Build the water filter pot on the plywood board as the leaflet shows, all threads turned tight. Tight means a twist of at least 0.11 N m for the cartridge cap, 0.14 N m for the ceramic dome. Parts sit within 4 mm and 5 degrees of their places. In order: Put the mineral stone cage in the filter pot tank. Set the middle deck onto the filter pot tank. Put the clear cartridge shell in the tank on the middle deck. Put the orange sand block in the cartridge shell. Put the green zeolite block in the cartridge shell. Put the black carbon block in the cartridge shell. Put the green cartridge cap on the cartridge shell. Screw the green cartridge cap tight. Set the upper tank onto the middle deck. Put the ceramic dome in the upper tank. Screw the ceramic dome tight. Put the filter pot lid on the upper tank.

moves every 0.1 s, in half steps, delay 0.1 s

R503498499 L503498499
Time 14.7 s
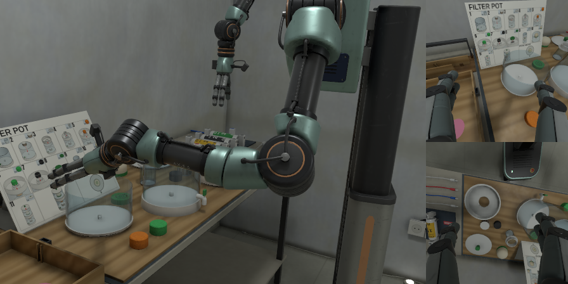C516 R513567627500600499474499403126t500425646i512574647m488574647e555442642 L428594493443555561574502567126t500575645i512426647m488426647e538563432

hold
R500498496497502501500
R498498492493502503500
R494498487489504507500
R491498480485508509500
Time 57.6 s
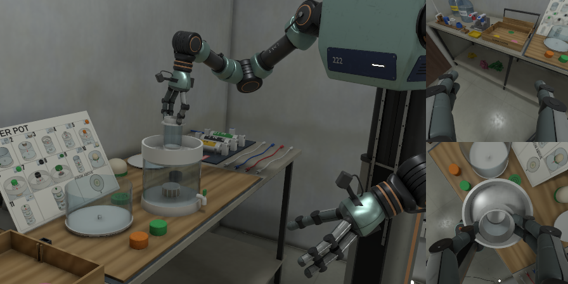C516 R473576582486599490445501584052t500464645i512532647m488535647e534547640 L545594421416555500501502600126t500575645i512426647m488426647e664562459

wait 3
R501496503
hold
hold
R502498501
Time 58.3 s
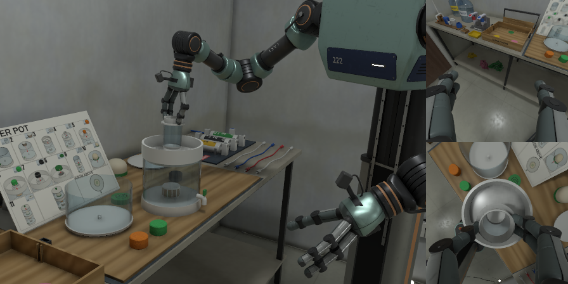C516 R473576582486599490445501584052t500464645i512532647m488535647e534547640 L545594421416555500501502600126t500575645i512426647m488426647e664562459

hold
R502500501502500501500
R503514499506500501500
R502526497512500500500
R503532495
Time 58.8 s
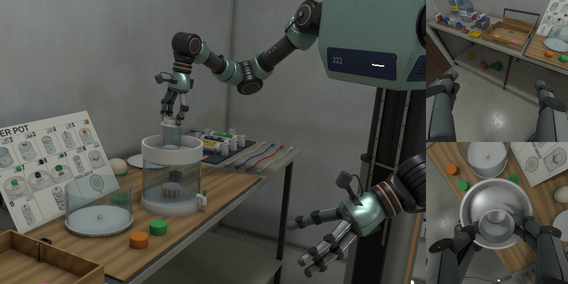C516 R473578582486599493445498584052t500464645i512532647m488535647e535548639 L545594421416555500501502600126t500575645i512426647m488426647e664562459

R504532498504500498500
R503544502
R503558502500500500500
R502568504
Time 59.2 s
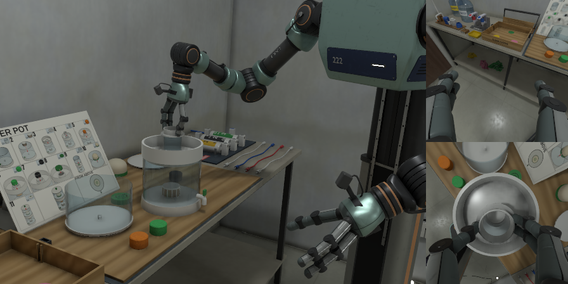C516 R473588582487599496445496584052t500464645i512532647m488535647e539555633 L545594421416555500501502600126t500575645i512426647m488426647e664562459

R502564501
R502548501
R503530499
R502518501
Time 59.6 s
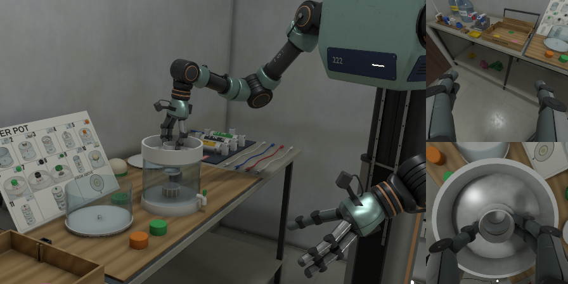C516 R473599582487599496445496584052t500464645i512532647m488535647e543559631 L545594420416555500501502600126t500575645i512426647m488426647e664562459

R502514501
hold
R502502501
hold
R502500501
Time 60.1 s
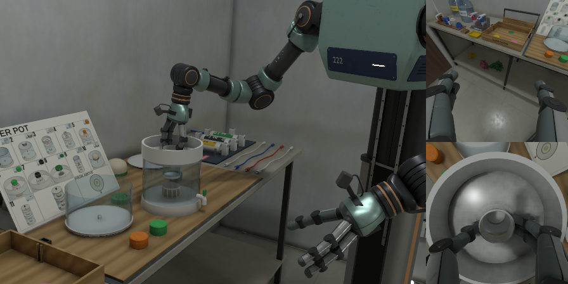C516 R473601582487599496445496583052t500464645i512532647m488535647e544560630 L545594421416555500501502600126t500575645i512426647m488426647e664562459

Rt500518496i500484497m500485497
Rt500506499i500495499m500495499
R502498501t500499500i500501500m500501500
Rt500498500i500502500m500502500
Rt500497500i500503500m500504500
R502498501501500503500t500496500i500503500m500505500
R502494501t500488500i500513500m500513500
R502480501t500487500i500512500m500509500
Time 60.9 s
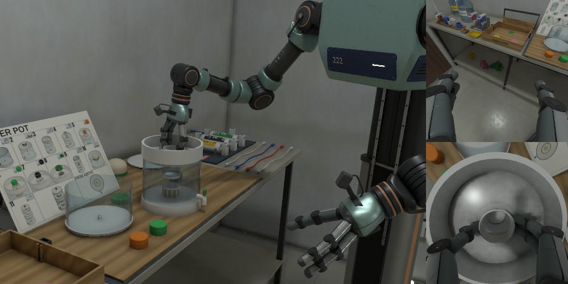C516 R473601582486599496445496584059t500461645i512536647m488539647e544560630 L545594420416555500501502600126t500575645i512426647m488426647e664563459

R499464497t500492500
R493446477496500502500t500499500i500503499
R486436449494500506500i500501500
R482444423493500507500
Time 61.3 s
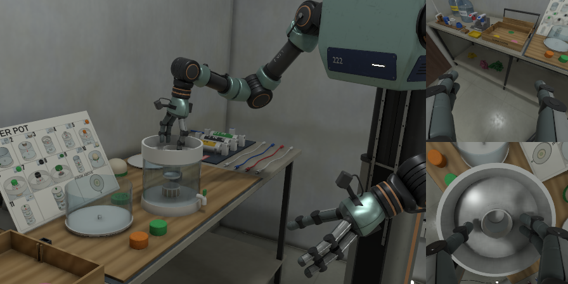C516 R472594580485599495445496584080t500450645i512547647m488547647e542559630 L545594421416555500501502600126t500575645i512426647m488426647e664562459

R477458404492498509500
R475476391491498511500
R477492392493500512500
R479512393493500512500
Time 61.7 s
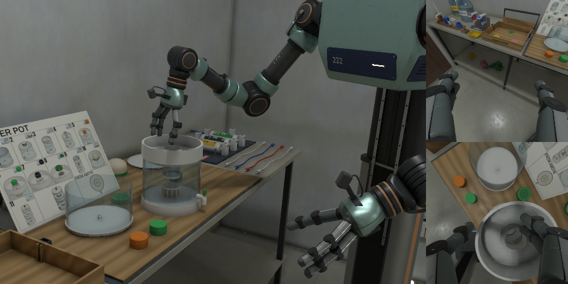C516 R467586562479597490445497583079t500451645i512547647m488547647e538563609 L545594420416555500501502600126t500575645i512426647m488426647e664563459

R484532401493500512500
R489554407491500511500
R493572416491500511500
R495580424491500511500
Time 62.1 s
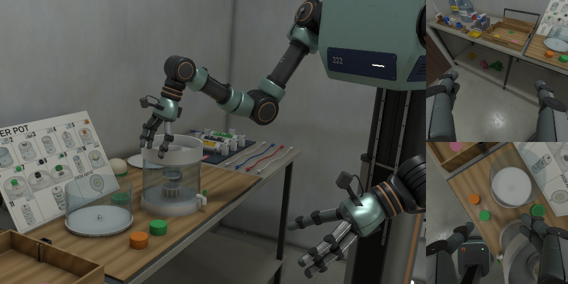C516 R463592540472595485445497584079t500451645i512547647m488547647e542566588 L545594420416555500501502600126t500575645i512426647m488426647e664562459

R498586426491500511500
R499588429491502511500
R500590432491502511500
R496584439491500511500
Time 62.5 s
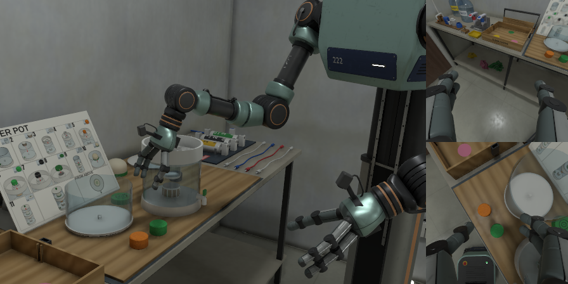C516 R462611523465591480446498584079t500451645i512547647m488547647e550566576 L545594420416555500501502600126t500575645i512426647m488426647e664562459

R494582445489500510500
R491572461490500508500
R491564476494502506500
R492548490
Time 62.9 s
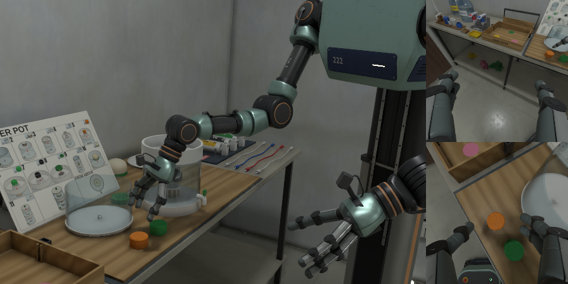C516 R460625512460588475445499584079t500451645i512547647m488547647e549565572 L545594420416555500501502600126t500575645i512426647m488426647e664562459

R497536498
R498518503499500502500
hold
hold
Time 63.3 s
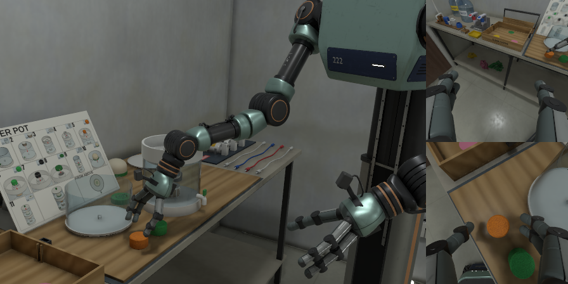C516 R459633510459587474446499584079t500451645i512547647m488547647e547563570 L545594420416555500501502600126t500575645i512426647m488426647e664562459

R502498504
R502502504t500504501i500496500m500496500
R501516506498500499500t500505501
R500532507t500504500i500496500m500496500
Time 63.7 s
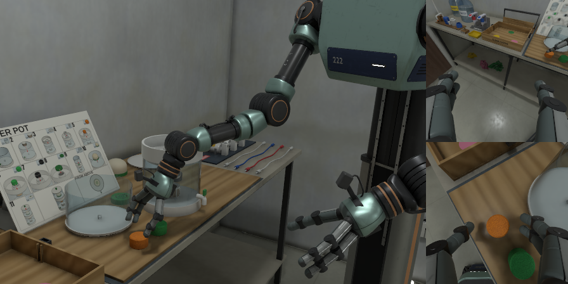C516 R459634511458587474446499584077t500452645i512547647m488547647e547563570 L545594420416555500501502600126t500575645i512426647m488426647e664562459

R500538507499498497500i500495500m500495500
R501534503t500502500
R499524502t500504500i500495500m500495500
R502518501t500505500i500495500m500495500
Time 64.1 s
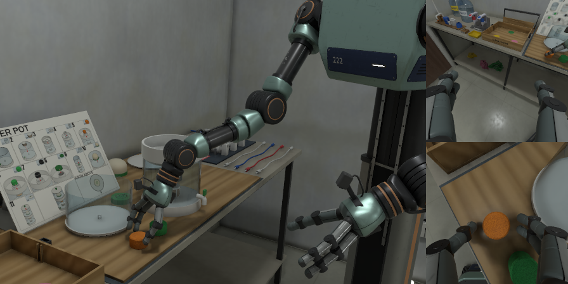C516 R459641511460588473445500584068t500456646i512541647m488541647e544561570 L545594420416555500501502600126t500575645i512426647m488426647e664562459

Rt500505500i500495500m500495500
Rt500505500i500495500m500495500
Rt500505500i500495500m500495500
Rt500505500i500495500m500495500
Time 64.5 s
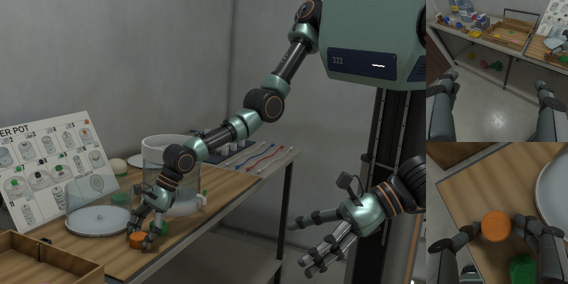C516 R459643511460588473445500584057t500462646i512536647m488536647e542560569 L545594420416555500501502600126t500575645i512426647m488426647e664562459

Rt500505500i500494500m500494500
Rt500505500i500494500m500494500
Rt500505500i500494500m500494500
Rt500501500i500499500m500499500
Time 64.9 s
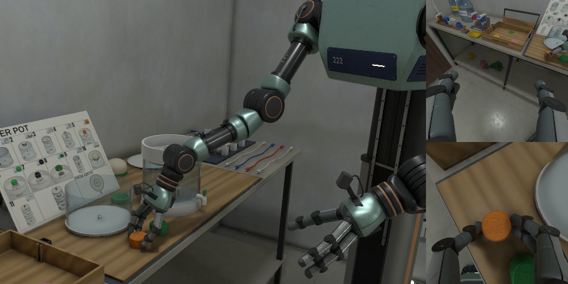C516 R459643511460588473445500584046t500467646i512530647m488530647e542560569 L545594420416555500501502600126t500575645i512426647m488426647e664562459

Rt500509498i500494498m500493498
Rt500518495i500488496m500487496
Rt500524492i500483495m500482495
hold
Ri500483495m500482495
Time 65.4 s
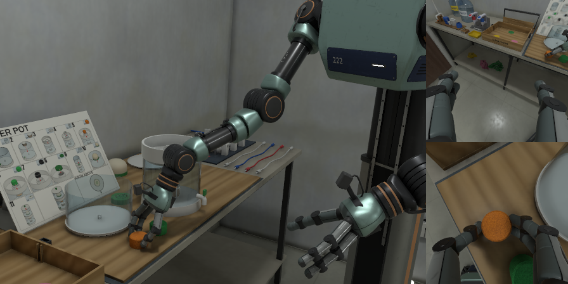C516 R459643511460588473445500584042t500469645i512528646m488528647e542560569 L545594420416555500501502600126t500575645i512426647m488426647e664562459

hold
R501496503
R501484503
R501468503
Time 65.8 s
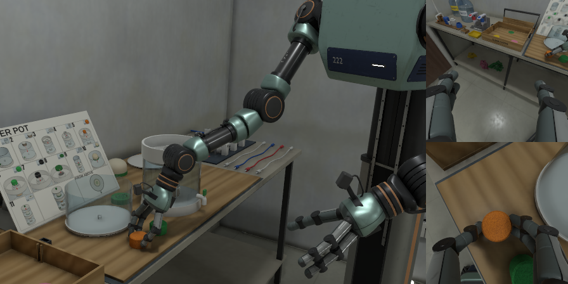C516 R459643511460588473445500584042t500469645i512528646m488528647e543560569 L545594420416555500501502600126t500575645i512426647m488426647e664562459

R502446508499502502500
R504430517499504502500
R505418534498508499500
R507412546498510499500
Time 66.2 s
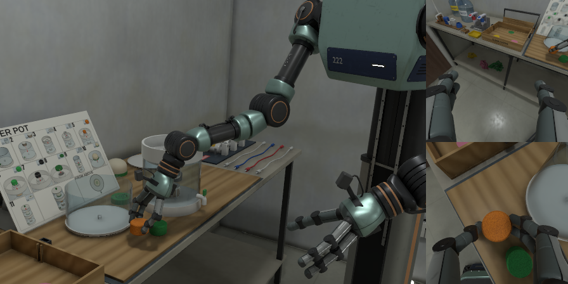C516 R459632513459587474447500585042t500469645i512528646m488528647e547564572 L545594420416555500501502600126t500575645i512426647m488426647e664562459

R508410556498512499500
R509410562498512499500
R510410565500512500500
R511408566500512500500
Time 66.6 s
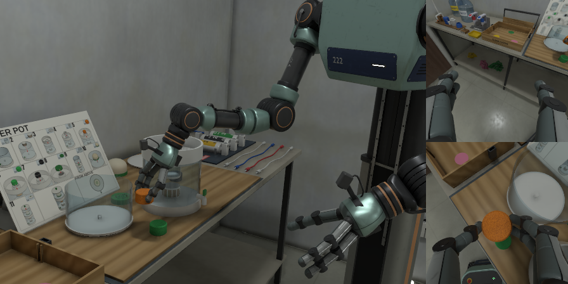C516 R461614525458587476454502589042t500469645i512528646m488528647e553569580 L545594420416555500501502600126t500575645i512426647m488426647e664562459

R513408567500514500500
R514408569498514499500
R514412572500514500500
R515420575500514500500
